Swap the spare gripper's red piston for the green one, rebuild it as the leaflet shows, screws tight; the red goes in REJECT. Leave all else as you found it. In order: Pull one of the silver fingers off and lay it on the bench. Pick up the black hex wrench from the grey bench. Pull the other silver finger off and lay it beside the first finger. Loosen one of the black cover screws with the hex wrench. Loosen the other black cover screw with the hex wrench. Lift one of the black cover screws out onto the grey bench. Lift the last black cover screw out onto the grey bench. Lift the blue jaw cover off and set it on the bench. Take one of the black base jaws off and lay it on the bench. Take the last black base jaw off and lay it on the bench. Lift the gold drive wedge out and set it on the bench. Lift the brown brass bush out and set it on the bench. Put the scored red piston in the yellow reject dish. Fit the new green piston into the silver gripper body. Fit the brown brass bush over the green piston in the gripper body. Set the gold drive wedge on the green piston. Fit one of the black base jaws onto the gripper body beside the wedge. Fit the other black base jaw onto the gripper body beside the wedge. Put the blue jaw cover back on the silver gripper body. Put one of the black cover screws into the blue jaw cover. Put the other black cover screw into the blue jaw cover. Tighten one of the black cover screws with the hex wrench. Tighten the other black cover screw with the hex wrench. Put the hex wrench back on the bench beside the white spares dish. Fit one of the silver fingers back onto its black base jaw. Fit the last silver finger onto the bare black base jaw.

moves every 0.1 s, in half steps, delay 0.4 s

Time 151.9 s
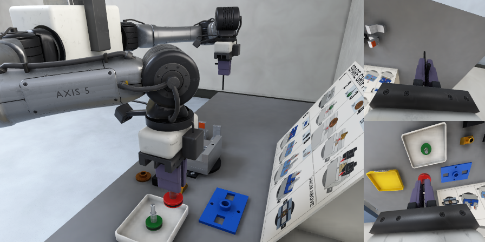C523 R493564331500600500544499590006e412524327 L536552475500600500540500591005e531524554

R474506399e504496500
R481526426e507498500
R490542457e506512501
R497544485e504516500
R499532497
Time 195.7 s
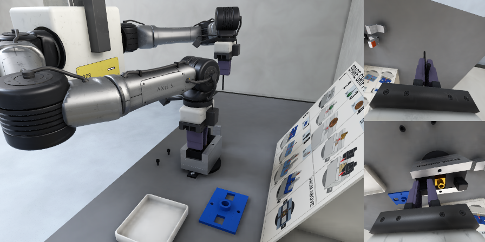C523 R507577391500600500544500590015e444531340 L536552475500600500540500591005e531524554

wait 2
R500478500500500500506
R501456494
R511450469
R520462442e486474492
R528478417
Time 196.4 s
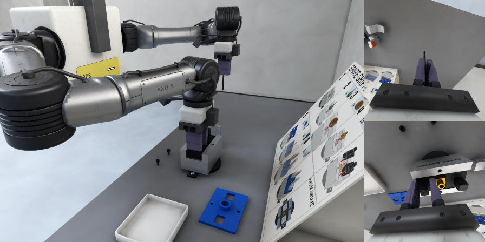C523 R507576391500600500544500590025e444531340 L536552475500600500540500591005e531524554

R534494404
R535504397
R534500399
R531514412
R527530427
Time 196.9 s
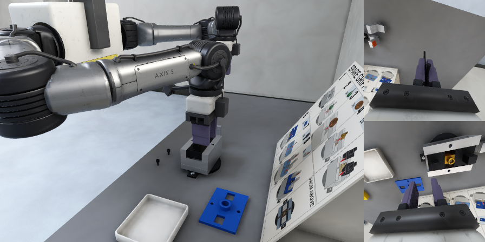C523 R512568378500600500544500590031e441526338 L536552475500600500540500591005e531522555

R515552458
R507562481
R502554497
R500536500
R500516500
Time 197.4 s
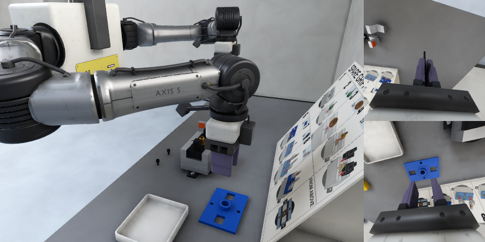C523 R520573355500600501544500590031e440529338 L536552475500600500540500591005e531523555

R500506500
hold
hold
hold
hold
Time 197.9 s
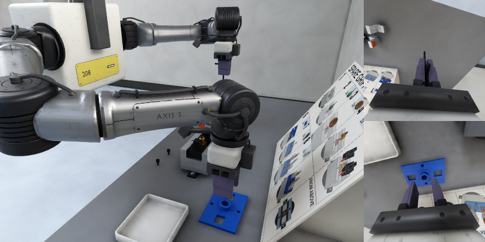C523 R520582354500600500544500590031e440533338 L536552475500600500540500591005e531523555

hold
R500514500
R500530500
R500546500
R500546500
R500540500
R500524500
R500512500
hold
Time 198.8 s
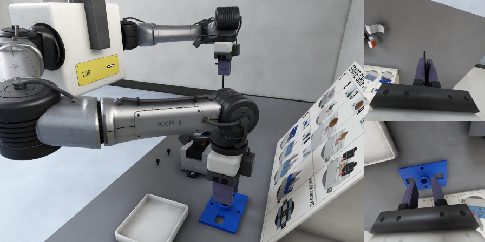C523 R520589354500600500544500590031e440536339 L536552475500600500540500591005e531523555

hold
R502498501500500500468
hold
R500500500
hold
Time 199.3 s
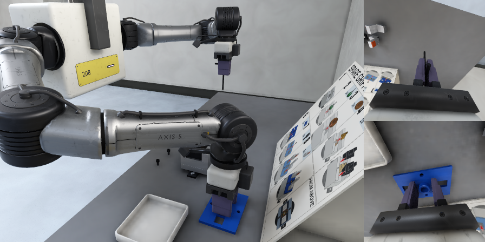C523 R520593354500600500544500590031e440538339 L536552475500600500540500591005e531523555

hold
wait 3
R500478500
R500454500
R501424498
R501408498e500454493
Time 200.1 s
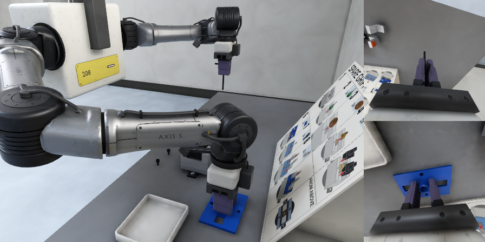C523 R520593354500600500544500590023e440538339 L536552475500600500540500591005e531523555

R500404507e503450495
R496414519
R492436537
R489454554
R486474575
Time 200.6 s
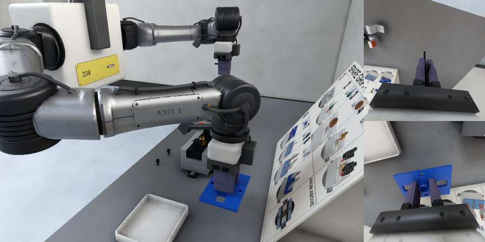C523 R520575355500600500544500590023e440529338 L536552475500600500540500591005e531523555

R482488589
R482498598
R482500598500500500500
R481500600e530500520
R483500597e530496520
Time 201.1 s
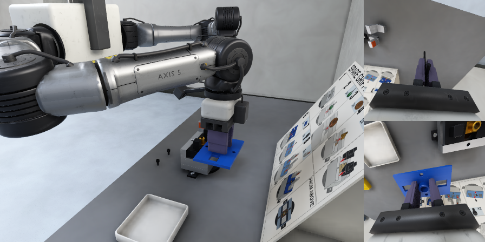C523 R517564368500600500544500590023e441525338 L536552475500600500540500591005e531523555

R486510580
R489522558
R493526531
R497524512
R500514500
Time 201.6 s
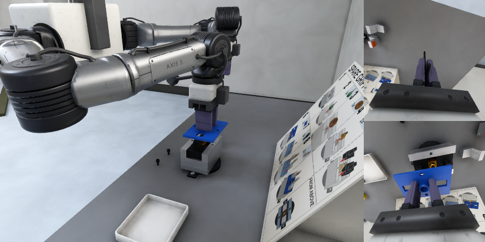C523 R512565395500600499545500590023e449526344 L536552475500600500540500591005e531523554

hold
hold
R500498500
hold
R500504500
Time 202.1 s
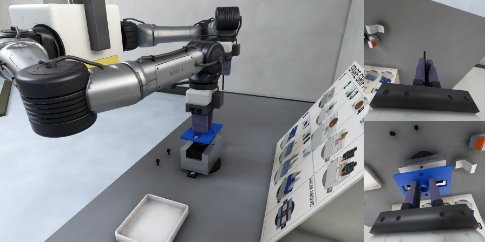C523 R511570399500600500544500590023e451529345 L536552475500600500540500591005e531523554

R500508500
R500512500
R500510500
R500510500
R500510500
R500512500
R501512498
